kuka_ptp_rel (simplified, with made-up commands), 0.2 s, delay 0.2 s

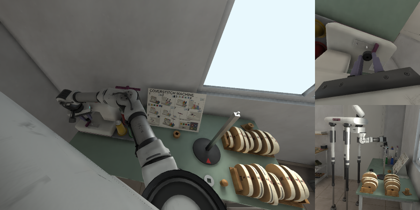R joints -47 92 -101 63 -91 77 -120, 393 662 903, 9 12 -99, -78 63 1, 27. Torso joints 687. Base. Head 29 46. Camera 241 39 1480, 61 33 -72, 48 -88 0

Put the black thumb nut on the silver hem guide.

PTP_REL {A1 -0.06, A2 -0.35, A3 -0.19, A4 -0.11, A5 -0.21, A6 -0.32, A7 0.02}
GRIP(16.0)
